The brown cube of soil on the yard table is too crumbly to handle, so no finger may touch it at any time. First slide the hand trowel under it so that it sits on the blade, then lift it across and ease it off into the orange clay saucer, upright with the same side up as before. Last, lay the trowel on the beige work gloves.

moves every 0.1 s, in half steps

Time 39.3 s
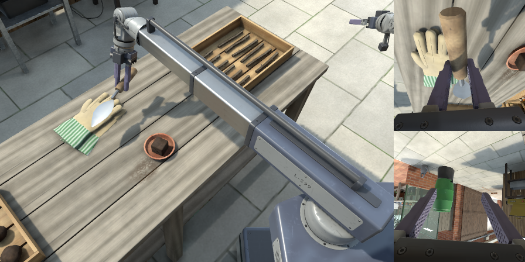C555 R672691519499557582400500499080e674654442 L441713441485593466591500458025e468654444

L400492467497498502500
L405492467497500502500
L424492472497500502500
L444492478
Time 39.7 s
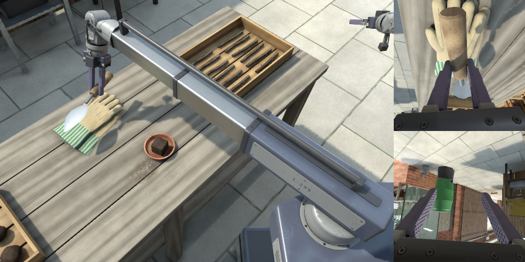C555 R672691519499557582400500499080e674654442 L422712435485592464591499459025e450654440

L474494488499500503500
L491494494
hold
hold
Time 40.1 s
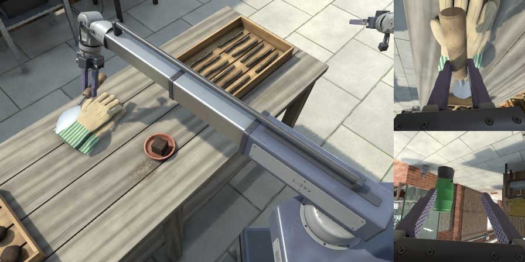C555 R672691519499557582400500499080e674654442 L418712433484592464591500459025e447654439

L503496501
R502508499e500510500 L503504501e499510503
R502522499e500526500 L503520501e499526503
R502540499e501538502 L502538499e499538498
R502552499e500546504 L502550499e498546497
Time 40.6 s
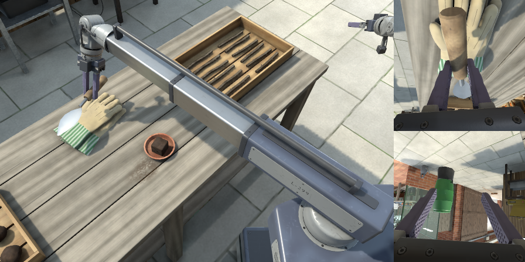C555 R672695519499558582400500499080e674659442 L418717433484592464591500459025e447659440

R502558499e500546504 L502554499e497546495
R502554499e500546504 L502552499e498546497
R502550499e501546502 L502550499e499546498
R502544499e500546500 L502546499e499546503
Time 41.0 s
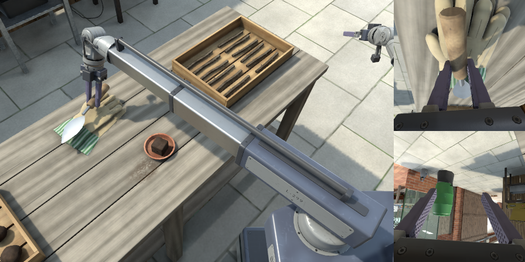C555 R672706519499559581400500499080e673669443 L418727433484592465591500459025e447669439

R502534499e501544494 L502534499e502544508
R503518498e500524496 L502518499e501524506
hold
R502496499 L502494499
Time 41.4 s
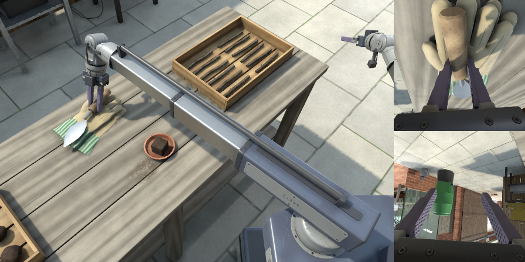C555 R673711518499557582400500499080e674675442 L418733433484592464591500459025e447675440

hold
hold
L503496498500500500535
hold
L502496499
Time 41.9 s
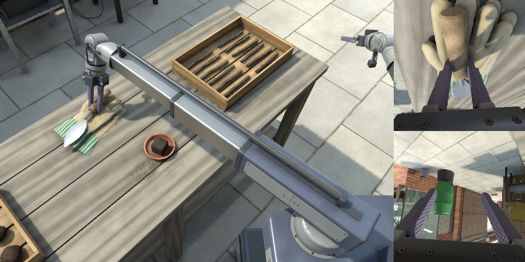C555 R672711519499557582400500499080e673675442 L418733433484592464591500459025e448675439

hold
hold
hold
hold
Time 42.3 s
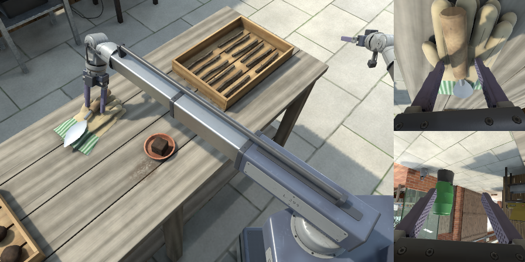C555 R672711519499557582400500499080e674675442 L418732433484592464591500459058e447675440

hold
hold
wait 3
R502492499e500494500 L502490499e498494501
R502478499e500480500 L502476499e498480501
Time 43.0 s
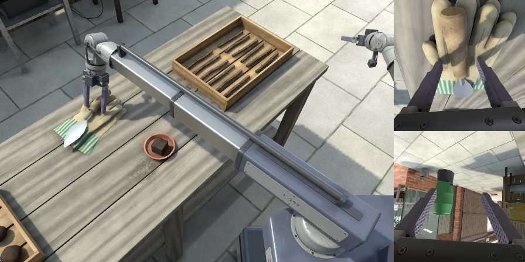C555 R672710519499557582400500499080e674674442 L418732433484592464591500459060e447674440

R502462499e500464500 L502460499e498464501
R502448499e501456497 L502446499e500456504
R502438499e501454494 L502436499e502454508
R502442499e500454496 L502438499e501454506
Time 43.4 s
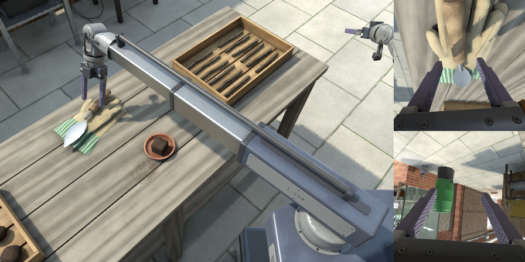C555 R672700519499556583400500499080e674666442 L418722433483591462591500459060e448666440

R502446499e501454497 L502442499e499454503
R502446499e500454500 L502440499e499454503
R502446499e501454497 L502440499e499454503
R502446499e500454500 L502442499e499454503
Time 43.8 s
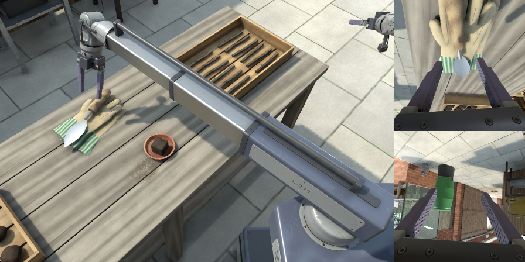C555 R672690519499556583400500499080e674656442 L418712433483591462591500459060e448656441

R502450499e500456500 L502446499e497456499
R502460499e500454504 L502454499e496454493
R502476499e500472504 L502472499e497472495
hold
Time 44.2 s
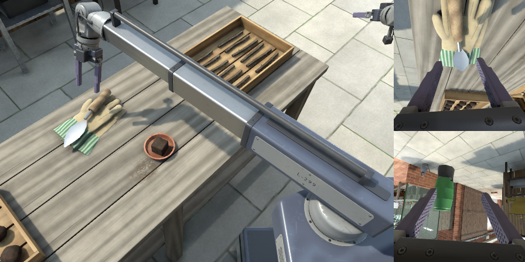C555 R672683518499557582400500499080e674647442 L418705433484592464591500459060e448647440

hold
hold
hold
hold
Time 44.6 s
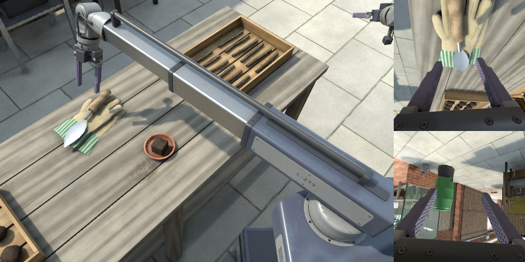C555 R672683519499557582400500499080e674647442 L418705433484592464591500459060e448647440

hold
hold
hold
hold
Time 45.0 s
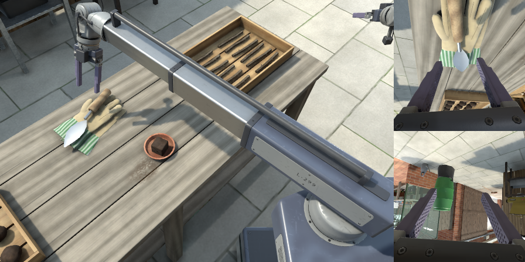C555 R672683519499557582400500499080e674647442 L418705433484592464591500459060e448647440

done
